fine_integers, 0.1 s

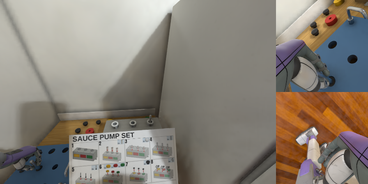R -28 -214 491, 75 43 -51, -60 12 -79, 30, tips 15 25 124, 21 69 125, 4 69 126, -12 70 122. L 312 555 839, 0 0 -100, -100 -2 0, 4, tips 15 -37 124, 24 -55 126, 7 -56 125, -10 -40 65. Base. Camera 173 18 1353, 88 17 -45, 20 -98 0
-2849,-21388,49073,-15801,14172,-3736,2953,1476,2476,12426,2099,6920,12514,403,6938,12580,-1246,7003,12171,31156,55452,83867,22408,-21991,-31,371,1494,-3660,12416,2419,-5453,12580,653,-5609,12523,-985,-3995,6500,0,0,0

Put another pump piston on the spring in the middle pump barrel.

-2850,-21393,49072,-15800,14171,-3736,2961,1460,2452,12430,2096,6907,12484,404,6940,12584,-1248,7035,12176,31157,55453,84667,22409,-21994,-30,0,1594,-4460,12216,2319,-5053,12380,642,-5161,12381,-985,-3993,6258,-16,14,1
